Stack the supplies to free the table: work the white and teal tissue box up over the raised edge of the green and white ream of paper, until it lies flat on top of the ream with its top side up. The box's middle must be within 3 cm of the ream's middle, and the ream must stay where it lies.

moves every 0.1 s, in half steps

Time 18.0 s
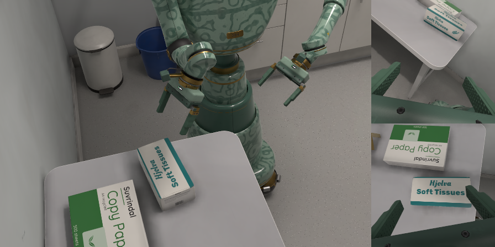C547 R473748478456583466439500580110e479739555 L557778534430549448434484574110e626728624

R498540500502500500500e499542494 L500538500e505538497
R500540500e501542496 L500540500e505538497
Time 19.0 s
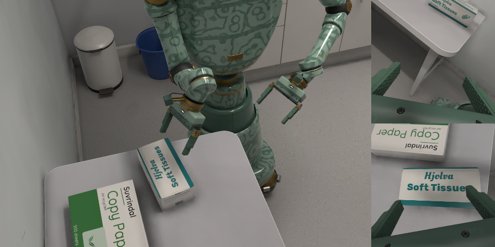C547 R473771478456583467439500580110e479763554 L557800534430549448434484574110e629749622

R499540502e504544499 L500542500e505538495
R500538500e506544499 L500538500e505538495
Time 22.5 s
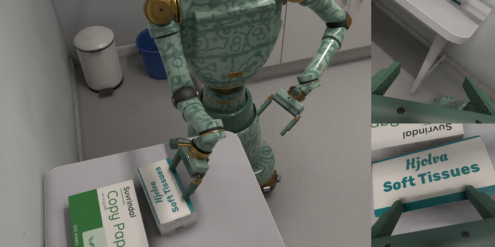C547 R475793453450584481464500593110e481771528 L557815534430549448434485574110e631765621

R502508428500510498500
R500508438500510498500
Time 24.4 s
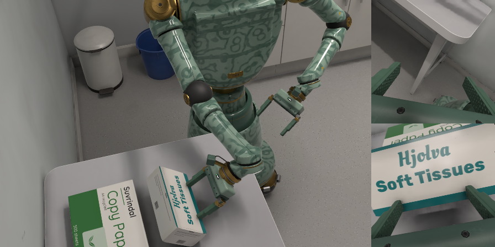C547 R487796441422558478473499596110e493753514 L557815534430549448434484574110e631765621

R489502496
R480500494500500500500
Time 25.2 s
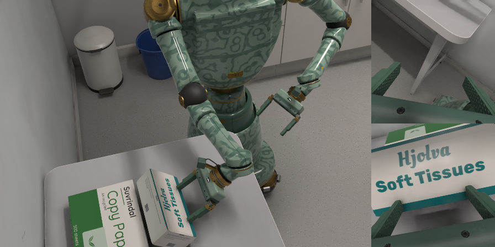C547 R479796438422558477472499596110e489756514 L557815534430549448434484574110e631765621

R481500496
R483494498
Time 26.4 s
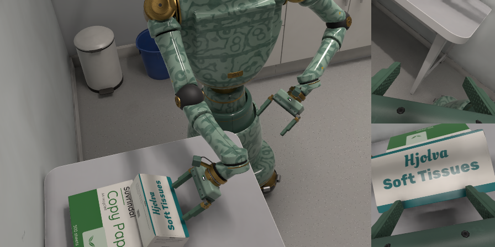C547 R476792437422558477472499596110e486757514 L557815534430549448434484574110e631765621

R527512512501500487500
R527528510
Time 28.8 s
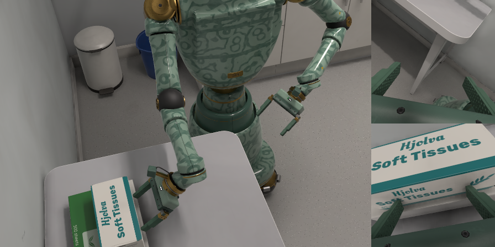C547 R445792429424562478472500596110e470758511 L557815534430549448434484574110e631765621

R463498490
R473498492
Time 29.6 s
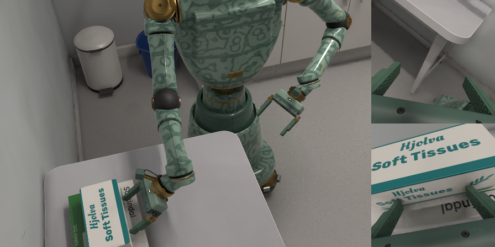C547 R439792427424561478472500596110e467757510 L557815534430549448434484574110e631765621

R525480509501502498500
R533460511501502496500e506498499
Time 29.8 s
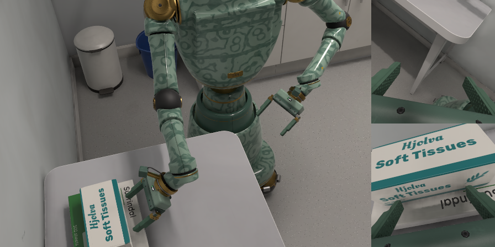C547 R442789428425563479472500596110e468757510 L557815534430549448434484574110e631765621

R538442512501502494500
R544428514502500491500
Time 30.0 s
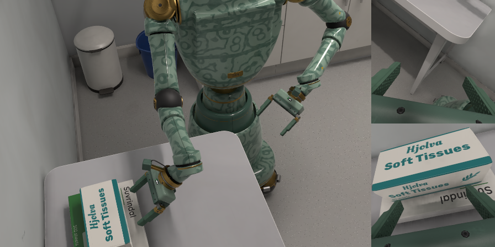C547 R446782429427565479472500596110e469757510 L557815534430549448434484574110e631765621

R553418516504500489500
R557422517504500491500
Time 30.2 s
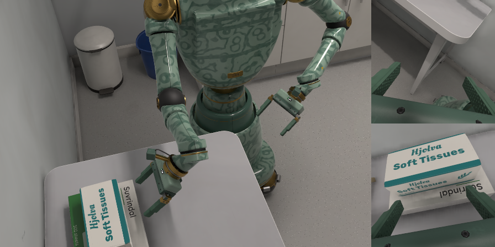C547 R453773431430568479472500596110e471755509 L557815534430549448434484574110e631765621

R555432516504502493500
R542450513503502493500
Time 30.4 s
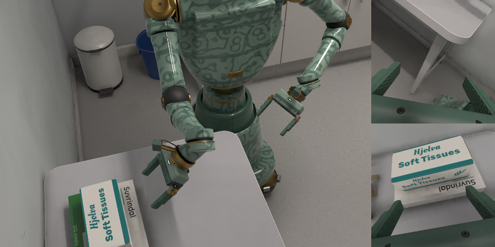C547 R458767432431570480472500596110e475753508 L557815534430549448434484574110e631765621

R527468508
R512486506
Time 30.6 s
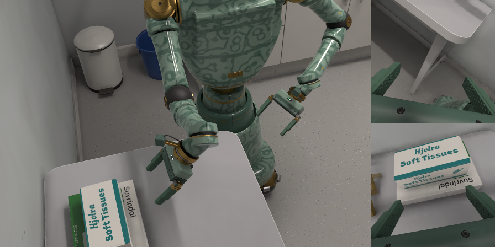C547 R460764433432571480472500596110e478752508 L557815534430549448434484574110e631765621

R505494503
hold
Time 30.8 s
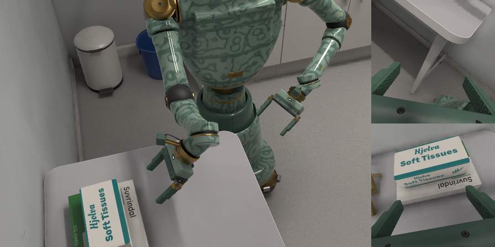C547 R461764433432571480473500596110e478752508 L557815534430549448434484574110e631765621

hold
hold
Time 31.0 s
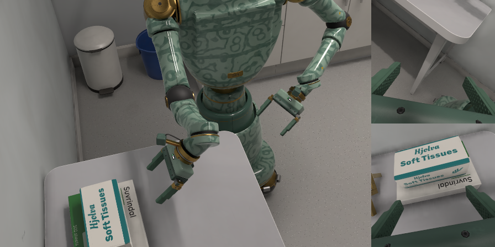C547 R461764433432571481473500596110e478752508 L557815534430549448434484574110e631765621

hold
hold
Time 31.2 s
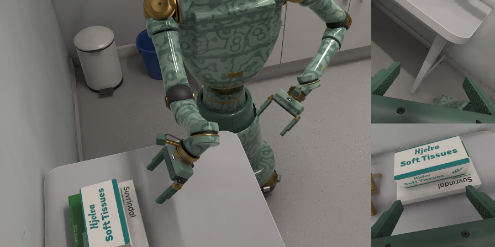C547 R461764433432570481473500596110e478752508 L557815534430549448434484574110e631765621

hold
hold
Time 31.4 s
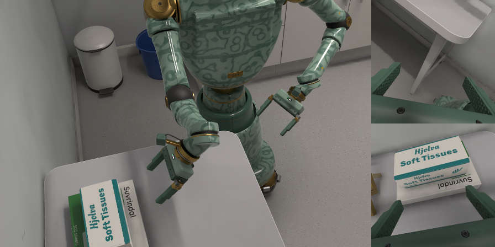C547 R461764433432570481473500596110e478752508 L557815534430549448434484574110e631765621

done
